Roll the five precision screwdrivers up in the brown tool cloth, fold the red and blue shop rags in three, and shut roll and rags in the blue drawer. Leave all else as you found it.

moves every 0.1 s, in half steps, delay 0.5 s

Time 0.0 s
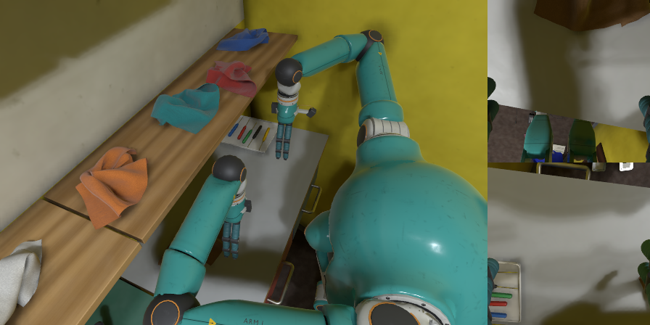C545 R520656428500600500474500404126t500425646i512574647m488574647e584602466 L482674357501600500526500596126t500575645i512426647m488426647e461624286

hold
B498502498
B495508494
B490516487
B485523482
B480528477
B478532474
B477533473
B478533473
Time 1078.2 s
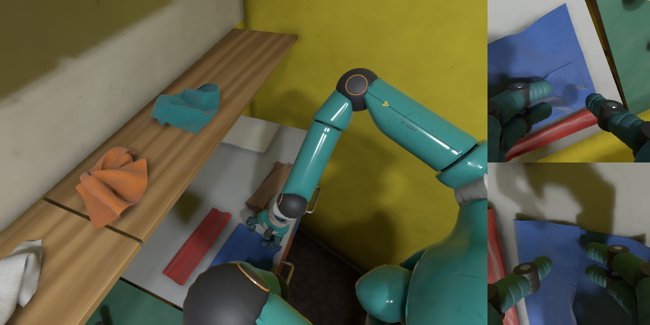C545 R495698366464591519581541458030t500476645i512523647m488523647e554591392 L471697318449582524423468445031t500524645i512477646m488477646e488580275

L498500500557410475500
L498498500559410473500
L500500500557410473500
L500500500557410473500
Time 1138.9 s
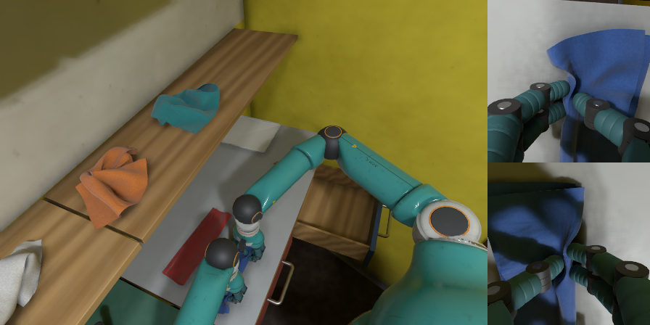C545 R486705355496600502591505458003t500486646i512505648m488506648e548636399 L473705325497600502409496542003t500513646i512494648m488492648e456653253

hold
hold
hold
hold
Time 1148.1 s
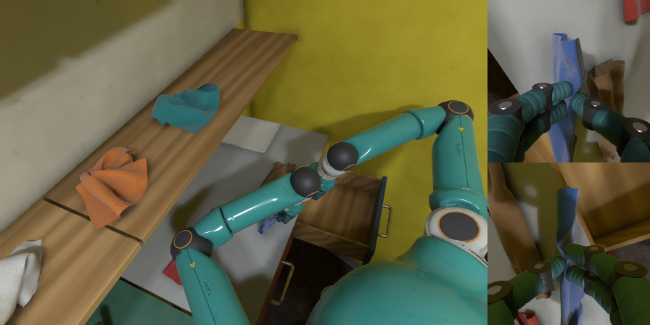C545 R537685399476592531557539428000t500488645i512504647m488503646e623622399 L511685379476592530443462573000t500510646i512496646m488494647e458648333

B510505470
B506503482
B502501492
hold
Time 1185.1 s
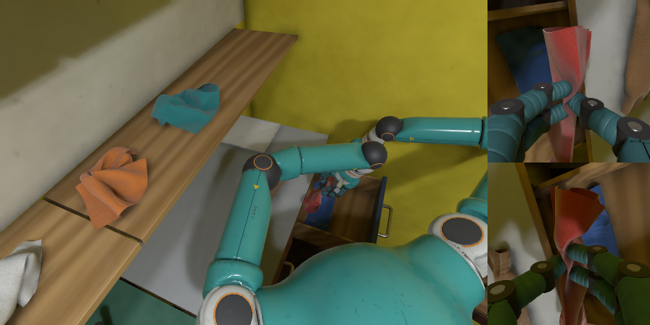C545 R570690427464590526572544447000t500490646i512507647m488507647e653621374 L551690401464590526428456553000t500507646i512495648m488494647e500629367

R496528501503496507500 L498528500
R498514500 L498514500502500502500
L500506500
hold
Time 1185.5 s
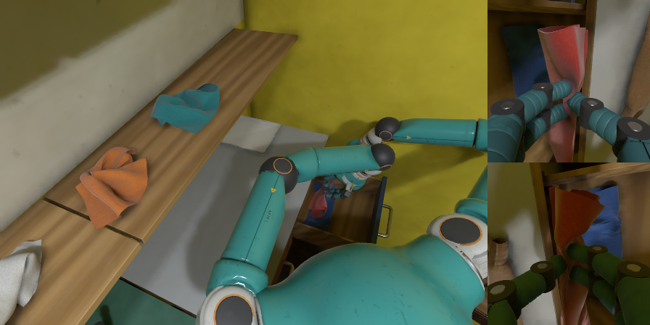C545 R568695430457587522578549461000t500490646i512507647m488507647e652624375 L554695401457587522422451539000t500507646i512495648m488494647e510630365

L500500500
hold
hold
hold
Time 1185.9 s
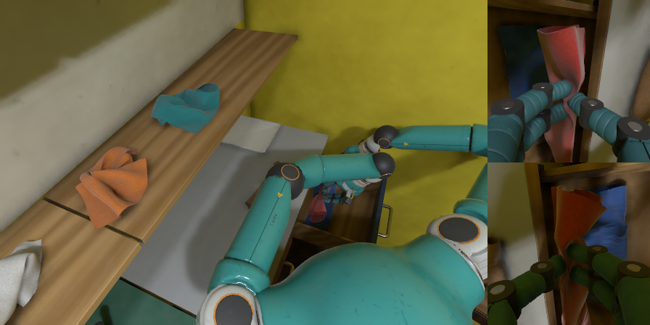C545 R567701431452585522577553465000t500490646i512507647m488507647e652627376 L553701401453585522422448535000t500507646i512495648m488494647e513634364

hold
hold
hold
hold
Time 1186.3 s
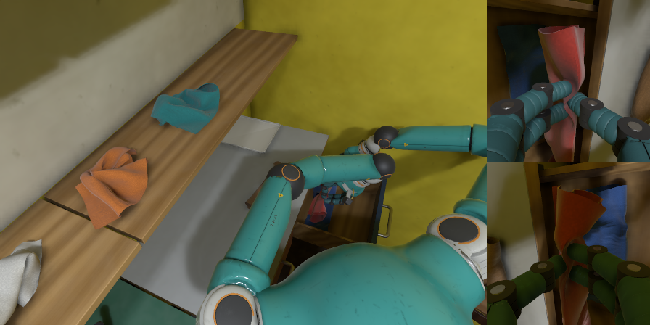C545 R567701431452585522577553465000t500490646i512507647m488507647e652627376 L553701401453585522423448536000t500507646i512495648m488494647e513634364

R498508502500500502500 L498508502500500502500
R498516502501502504500 L496516501501502506500
R496526501503502509500 L493526503505502509500
R493530503504502511500 L491530505505502509500
R489532504505502509500 L489530506505502509500
R485530508505502509500 L485530508505502509500
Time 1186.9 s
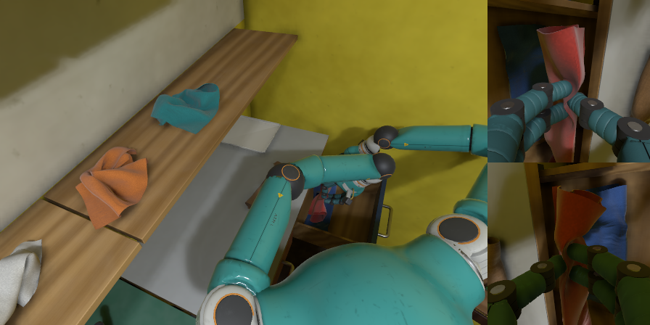C545 R567701431452585522577553465000t500490646i512507647m488507647e652627376 L553701401453585522423448536000t500507646i512495648m488494647e513634364

R484528510505502509500 L483528507505502509500
R485528508505502509500 L483528507505502509500
R483528507505502509500 L483528507505500507500
R485528508505502507500 L483528507503500507500
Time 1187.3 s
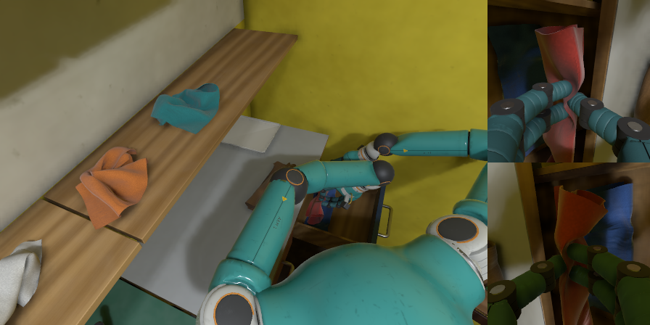C545 R566707431448581525573558465000t500490646i512507647m488507647e652630376 L552707402448582525426442535000t500507646i512495648m488494647e515637363

R489530506 L487530506
R493532503 L493532503502500502500
R498526502 L498526502
R500516500 L500518500
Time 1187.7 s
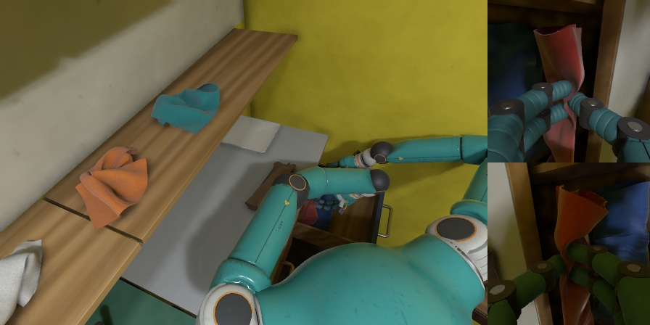C545 R562713433443577528569564466000t500490646i512507647m488507647e651634378 L548713404443577528431436534000t500507646i512495648m488494647e516641362

R500508500 L498508502
hold
hold
hold
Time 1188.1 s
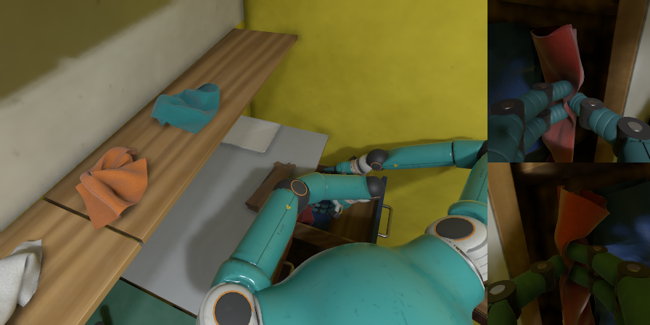C545 R560719434441575530568566467000t500490646i512507647m488507647e649638380 L545719405441575529433434533000t500507646i512495648m488494647e516645361

hold
hold
hold
R502506498498500498500 L504506499498500498500
